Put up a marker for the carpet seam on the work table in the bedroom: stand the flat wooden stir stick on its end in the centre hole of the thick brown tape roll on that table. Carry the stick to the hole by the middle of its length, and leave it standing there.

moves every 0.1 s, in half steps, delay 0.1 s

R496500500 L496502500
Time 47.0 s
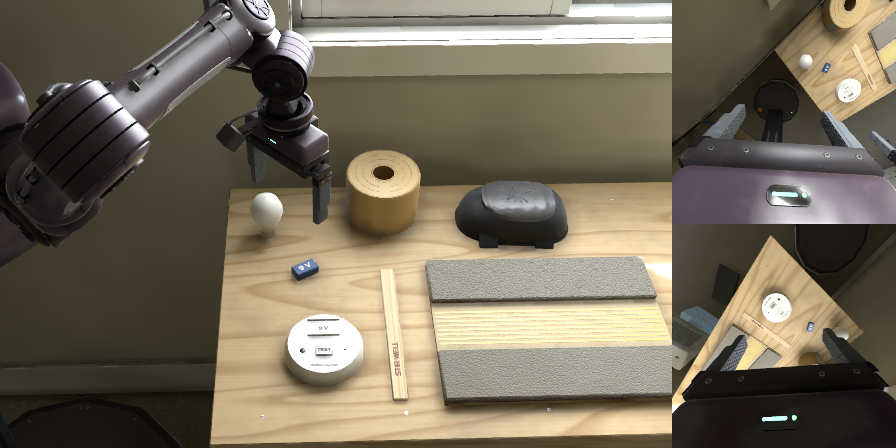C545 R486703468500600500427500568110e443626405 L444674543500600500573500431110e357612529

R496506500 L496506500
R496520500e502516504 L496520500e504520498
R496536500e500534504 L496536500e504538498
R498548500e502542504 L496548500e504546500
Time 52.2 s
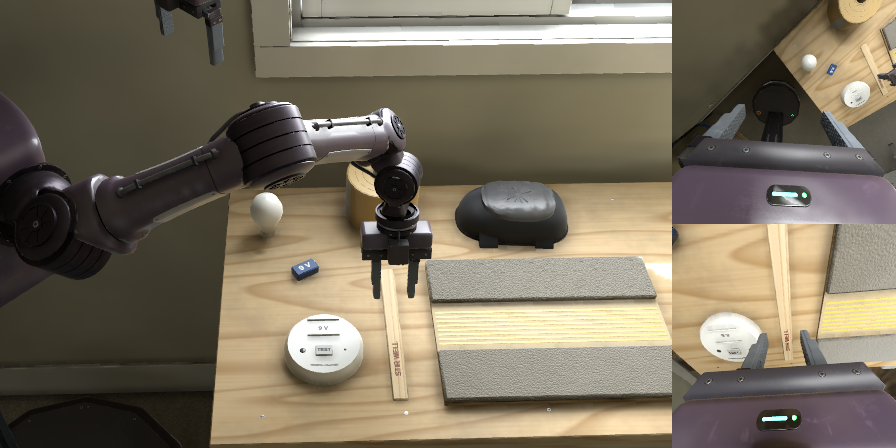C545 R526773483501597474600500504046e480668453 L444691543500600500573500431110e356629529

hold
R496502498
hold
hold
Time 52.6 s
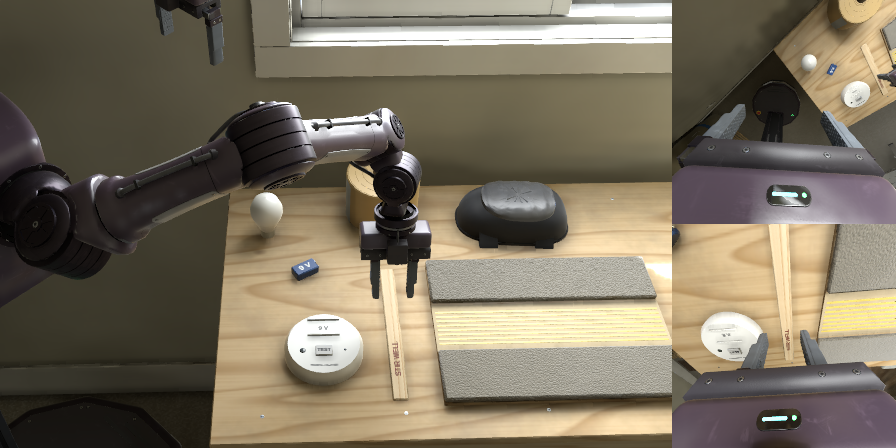C545 R526773483501597474600500504046e480667453 L444691543500600500573500431110e356629529

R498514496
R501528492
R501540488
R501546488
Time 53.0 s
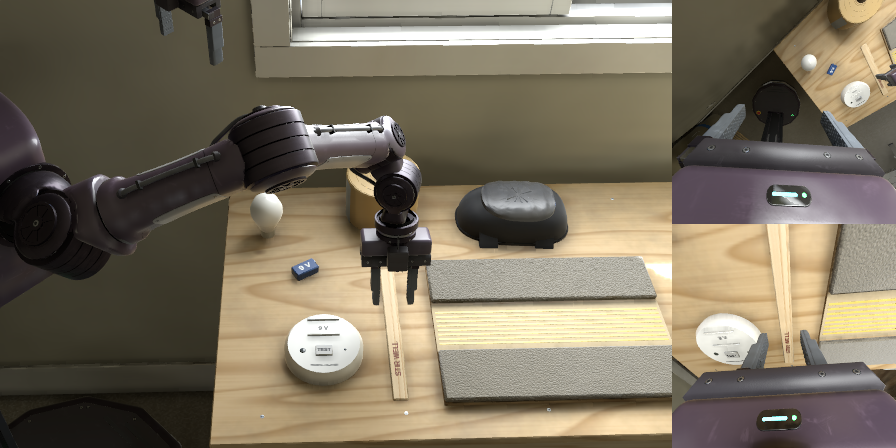C545 R526777482501597474600500504046e481669453 L444691543500600500573500431110e356629529

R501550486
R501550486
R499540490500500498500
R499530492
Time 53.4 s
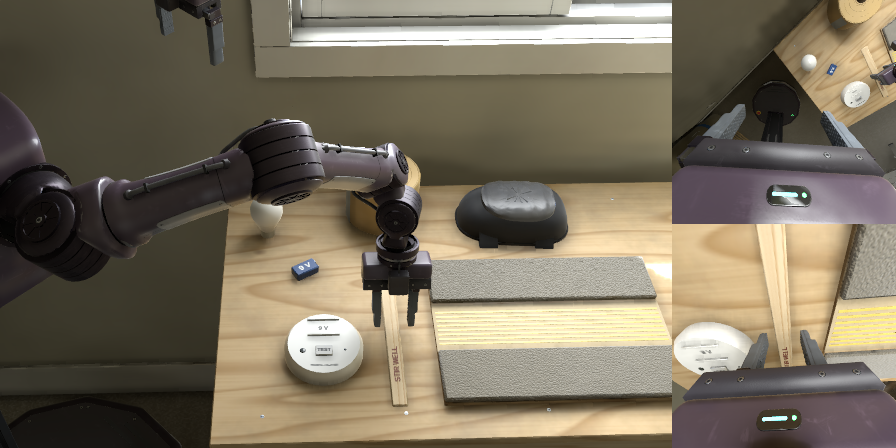C545 R527789479501596474600500504046e484676454 L444691543500600500573500431110e356629529

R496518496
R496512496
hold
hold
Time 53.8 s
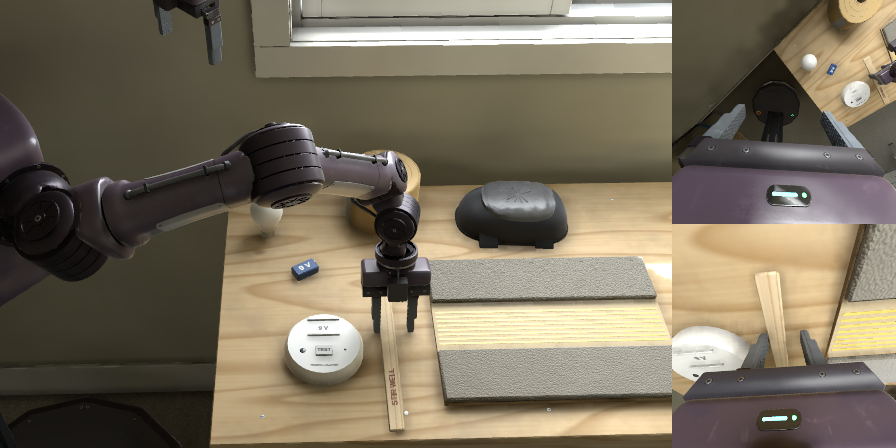C545 R527790479501597474600500504046e484677454 L444691543500600500573500431110e356629529

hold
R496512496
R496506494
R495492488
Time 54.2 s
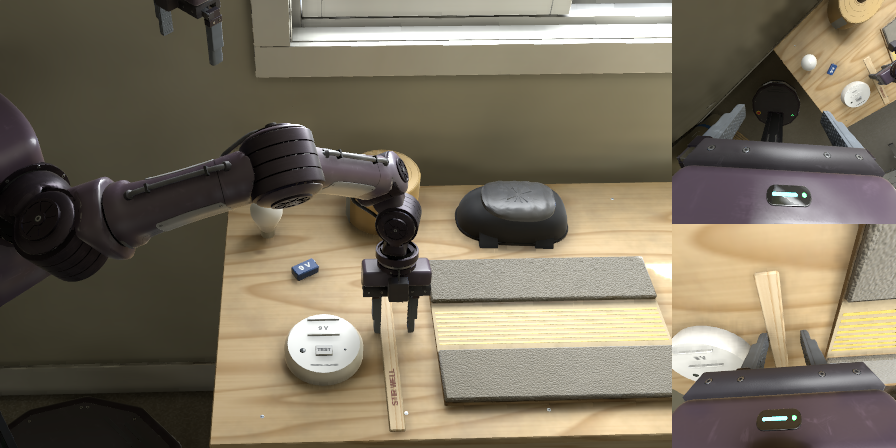C545 R527790479501597474600500504046e484677454 L444691543500600500573500431110e357629529

R494484474
R493482461e499488462
R489492453
R489504451500502500500
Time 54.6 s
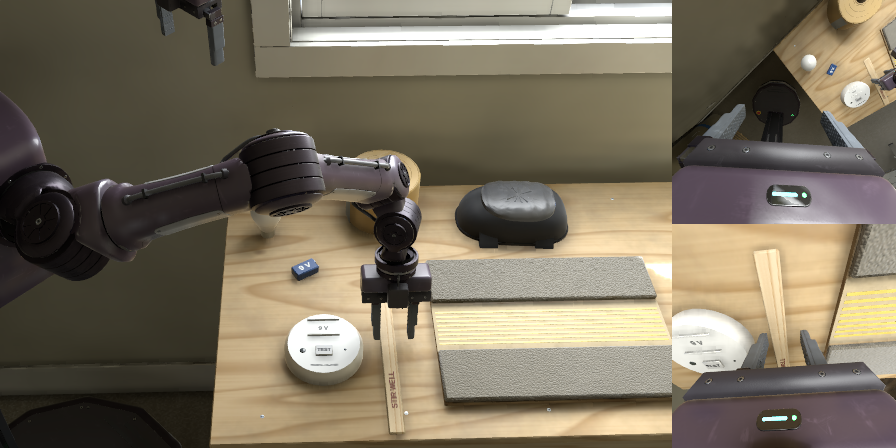C545 R526787471501597474600500504046e484674446 L444691543500600500573500431110e356629529

R493512459
R494518472
R495518484
R497512492
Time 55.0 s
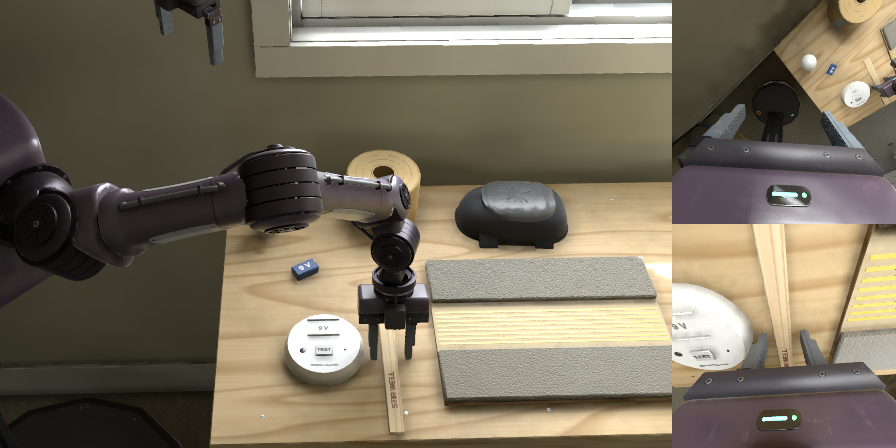C545 R525790464501597474600500503046e484675441 L444691543500600500573500431110e356629529

R498506498
hold
hold
hold
R498502500500500500460
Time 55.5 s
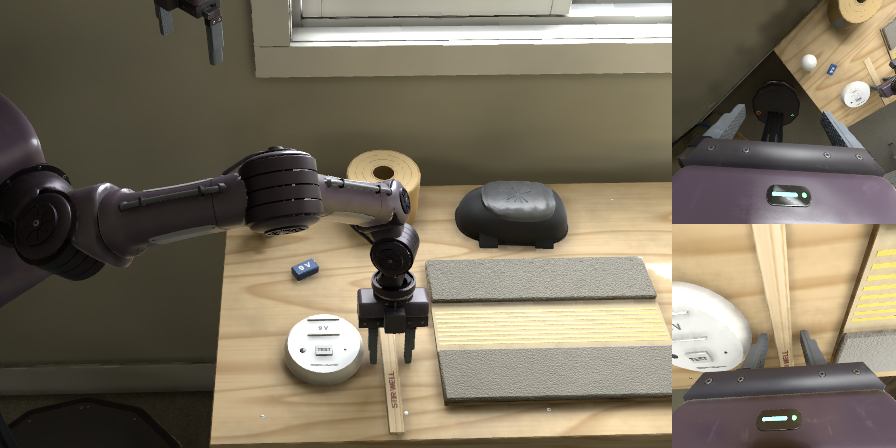C545 R525791464501597474600500503046e484675441 L444691543500600500573500431110e356629529

R498502500500500500460
R498502500500500500460
hold
R496502500500500500460
hold
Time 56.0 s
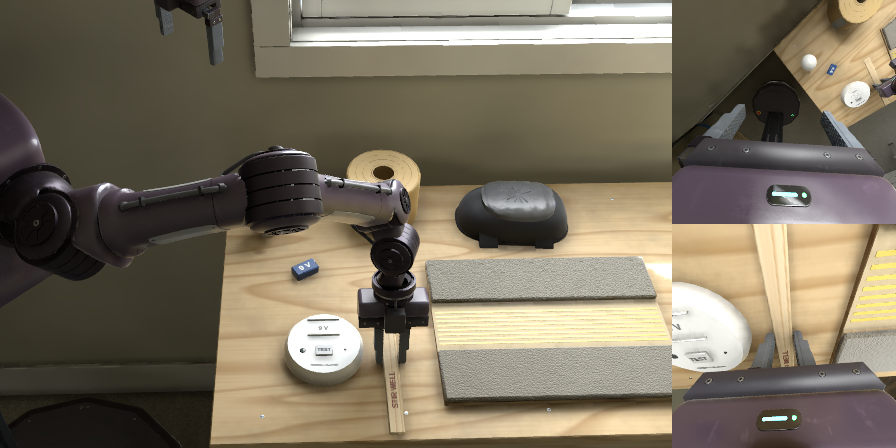C545 R525791464501597474600500503025e484675441 L444691543500600500573500431110e357629529

hold
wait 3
R496480500
R496454502
R497428512
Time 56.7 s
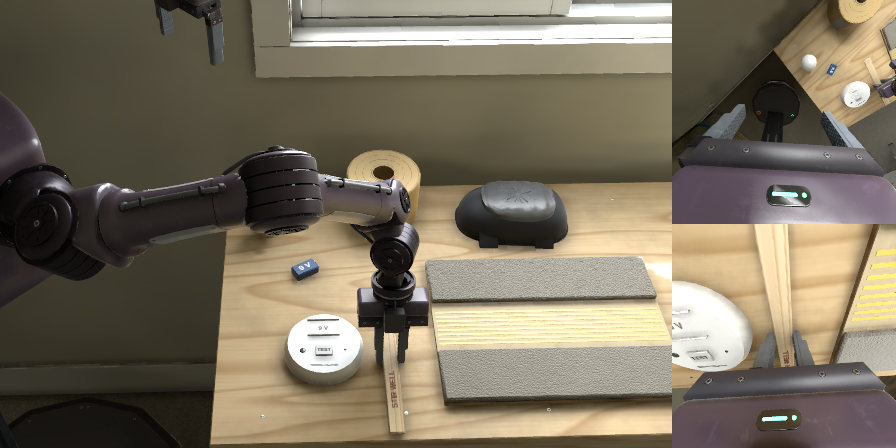C545 R525790464501597474600500503025e483674441 L444691543500600500573500431110e356629529

R496410524502502500500
R495396542512504501500
R496394558522504502500e478464470
R495404572534506500500
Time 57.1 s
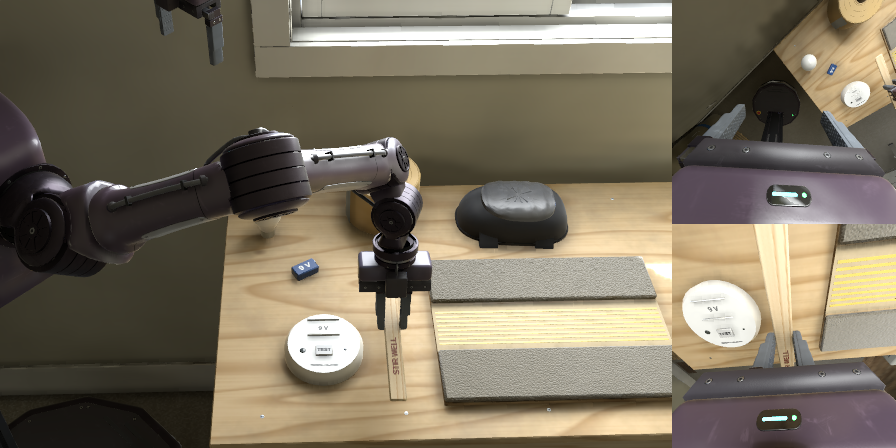C545 R525767471501598481600500502025e478663435 L444691543500600500573500431110e356629529

R496414582542510501500
R496424590546510499500
R495430596550510498500
R495438600552510498500
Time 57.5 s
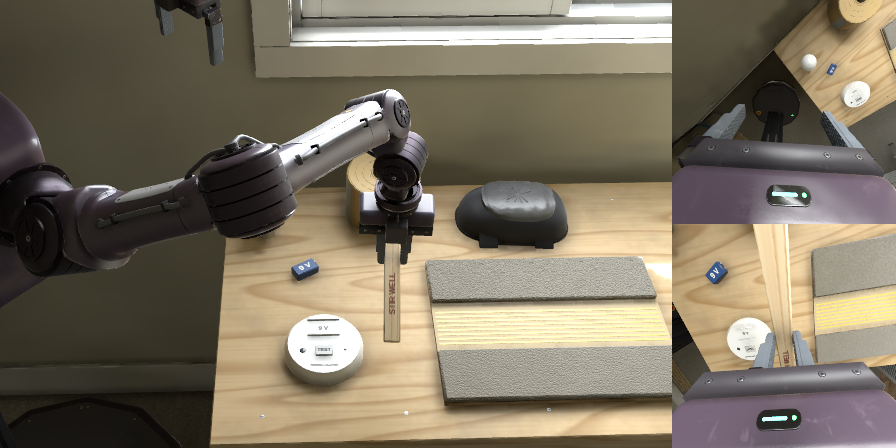C545 R525750488500600509600500496025e475662426 L444691543500600500573500431110e357629529

R497442602552510496500
R499450606553510494500
R498454608555510494500
R498460608555510492500
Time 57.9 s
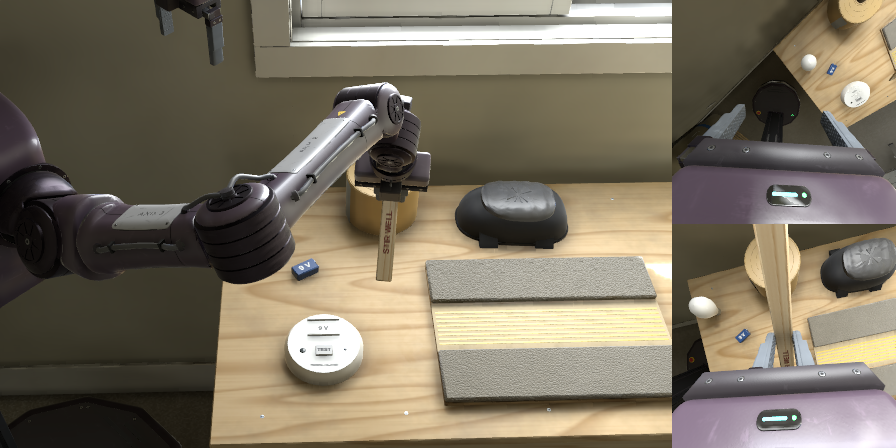C545 R524736514506586551599500487025e476672415 L444691543500600500573500431110e357629529

R498466608555510490500
R499472606555512488500
R497478602555512488500
R498486586551510490500
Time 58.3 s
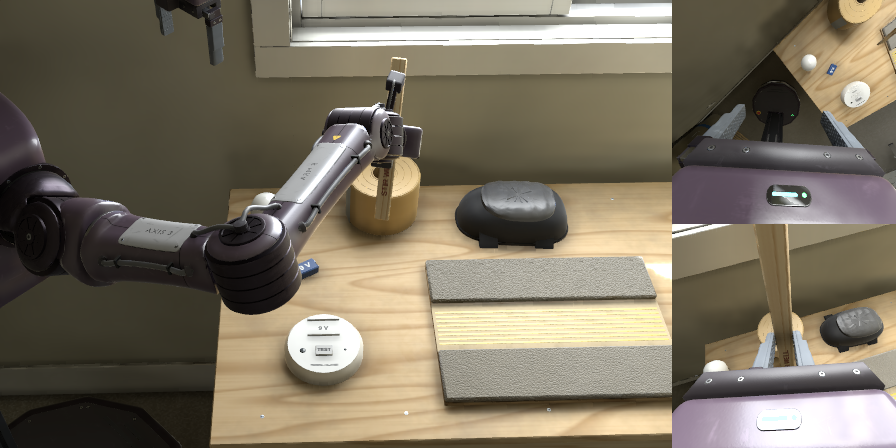C545 R525728538517558580598500479025e479679415 L444691543500600500573500431110e357629529

R497494568543508489500
R497500546533506490500
R496502530524504494500
R497502518514502495500e507496521
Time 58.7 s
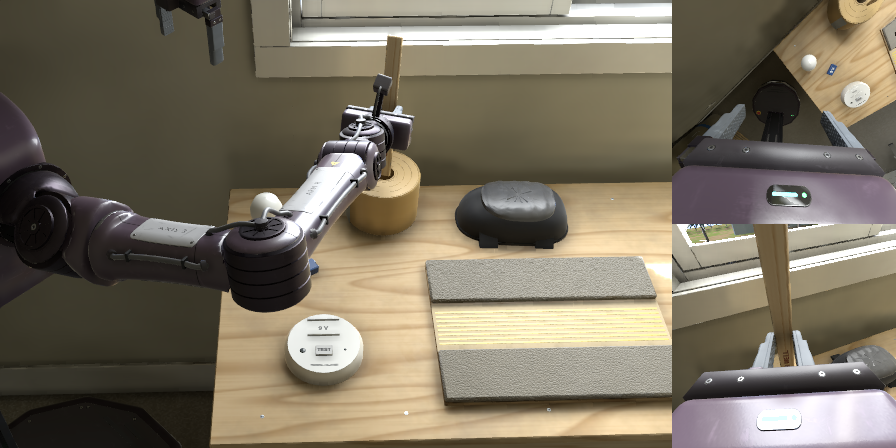C545 R525727551525531592597500474025e482683420 L444691543500600500573500431110e357629529

R497502508506502496500e503486518
hold
hold
hold
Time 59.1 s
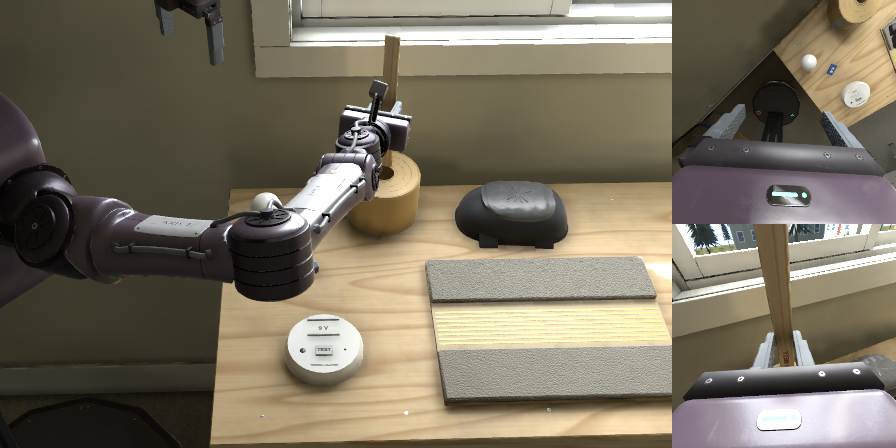C545 R525727553526526593596500473025e482682421 L444691543500600500573500431110e356629529

R498502500
hold
R496506502502500500500
R496518504504500500500
R496528504e506494523
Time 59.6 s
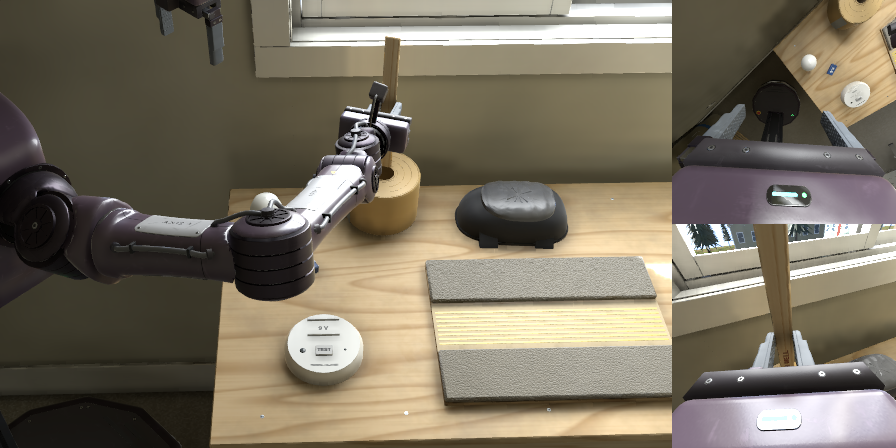C545 R525728553526525593596501473025e482682422 L444691543500600500573500431110e357629529

R496534502502500498500e506488528
R496540502e506488532
R496552500e508496535
R498558502498500500500e509496545
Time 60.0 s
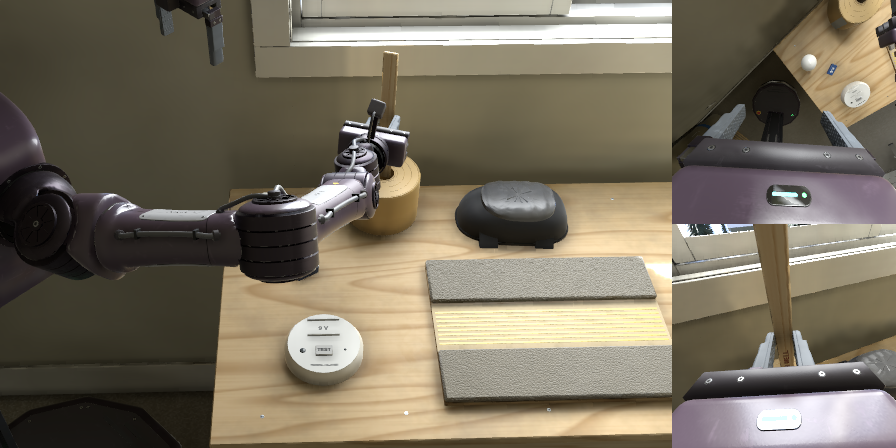C545 R525736554526524593596500473025e483681427 L444691543500600500573500431110e357629529

R498566504496500502500e510502551
R499564508496502502500e508502553
R499558508496500500500e507506549
R498548504496500500500e506512534
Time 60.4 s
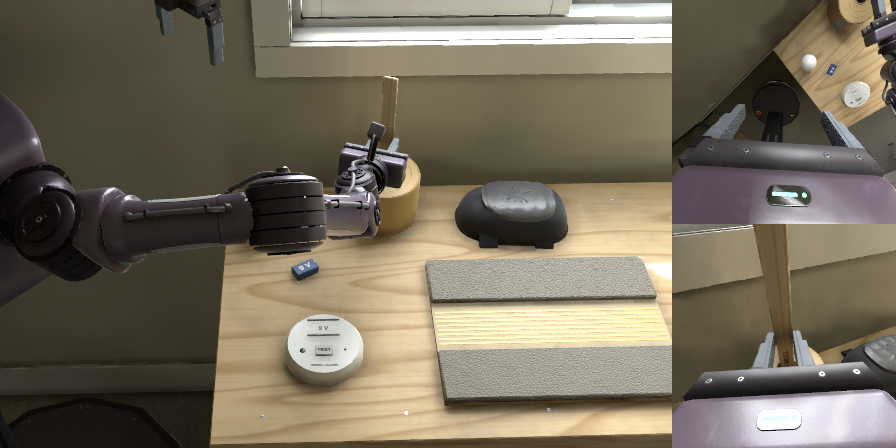C545 R525752555526527593596500473025e486681440 L444691543500600500573500431110e356629529

R498536500e504514522
R498522500e503508518
R496512500e501502516
R496504500e499496510
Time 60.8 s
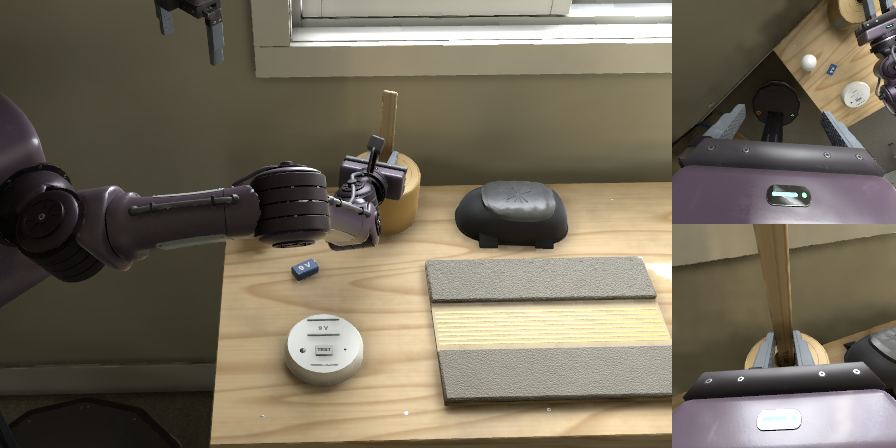C545 R525757555526528592596500472025e486683443 L444691543500600500573500431110e356629529

R498504500
hold
hold
R496504500500500500519
hold
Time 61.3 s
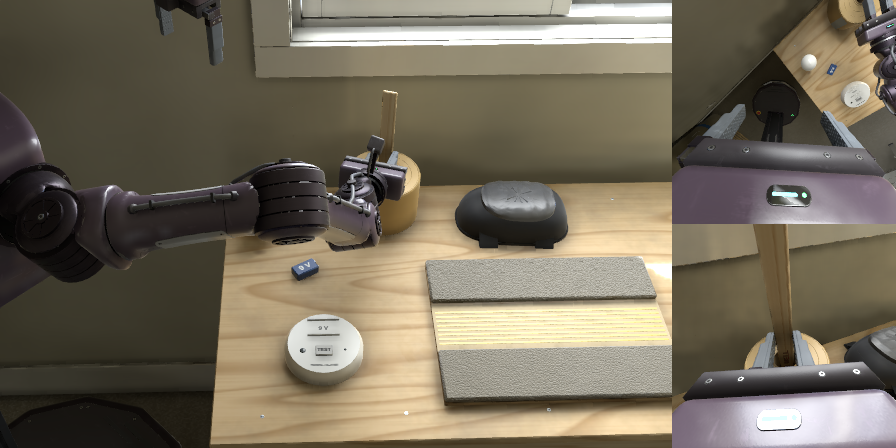C545 R525757555527528592596500472025e486683444 L444691543500600500573500431110e357629529

hold
hold
R498500500
hold
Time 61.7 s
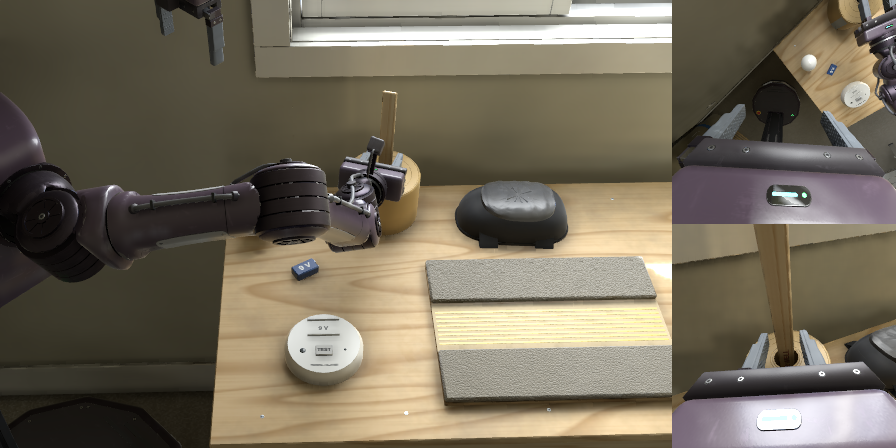C545 R525758555526528592596500472044e486683444 L444691543500600500573500431110e357629529

R496498496500500500522
R491494483
R486490465
R482480443
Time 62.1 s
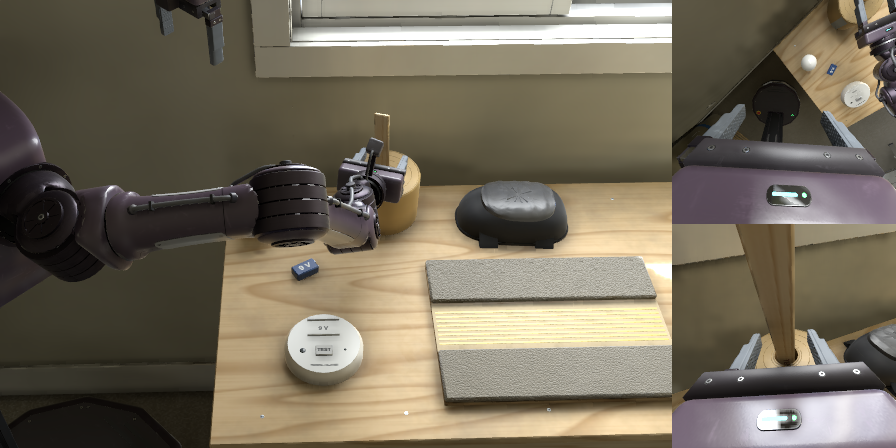C545 R524757553526528592596500472066e486682443 L444691543500600500573500431110e356629529

R479470428
R477464424
R477464428
R478466440e469482428
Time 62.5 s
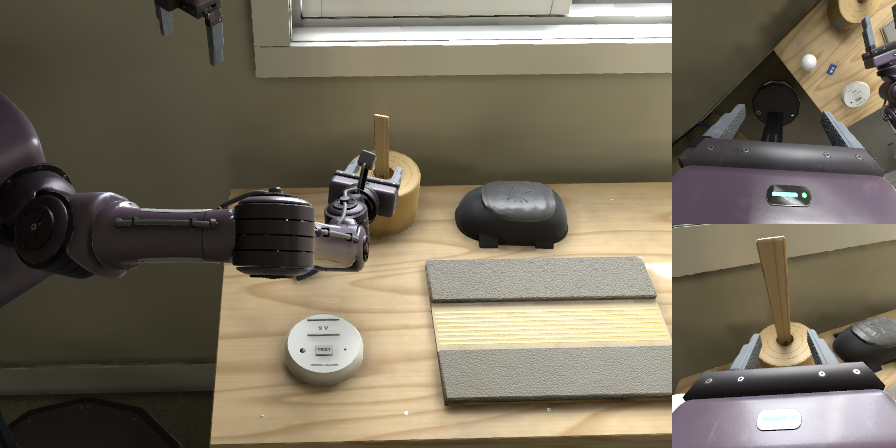C545 R520749535527528592596500472066e480678421 L444691543500600500573500431110e356629529

R481472455
R486480469
R491488479
R497494490
